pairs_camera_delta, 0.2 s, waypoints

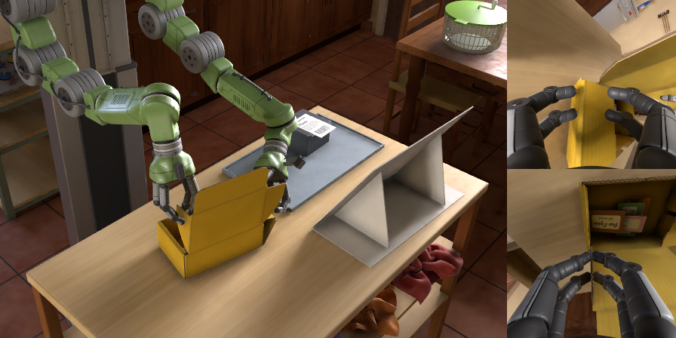R -160 101 1391, 12 92 38, 85 -29 43, 0, tips 17 -6 146, 18 7 146, -18 8 147, -18 -7 146. L 27 101 1548, -17 91 -38, -52 -41 -74, 40, tips 18 28 130, 18 -28 131, -18 -28 130, -18 28 131. Base. Camera 1068, 3 -81 -59

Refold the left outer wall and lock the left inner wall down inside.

R: position x=+0 y=+0 z=+0 rotation rx=+0.1 ry=+0.0 rz=+0.1 thumb thumb_x=+0 thumb_y=+12 thumb_z=-6 index index_x=+1 index_y=-17 index_z=-9 middle middle_x=+1 middle_y=-12 middle_z=-5 ring ring_x=+1 ring_y=+9 ring_z=-4 | L: position x=-16 y=+5 z=-8 rotation rx=+0.6 ry=+0.5 rz=-0.6 grip=+1 thumb thumb_x=+0 thumb_y=+0 thumb_z=+0 index index_x=+0 index_y=+0 index_z=+0 middle middle_x=+0 middle_y=+0 middle_z=+0 ring ring_x=+0 ring_y=+0 ring_z=+0 | base forward=+0 left=+0 turn_left=+0.0
